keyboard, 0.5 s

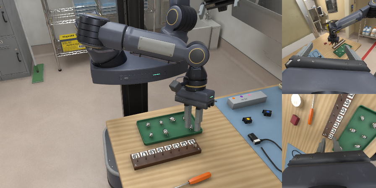R 149 544 563, -1 95 -32, -72 22 66, 24. L 265 293 874, -31 20 -93, -87 34 36, 110. Camera 625, -1 60 80, 100 2 0

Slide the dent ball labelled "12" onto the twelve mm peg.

R> a3 f2 w48 k12 q14 j8
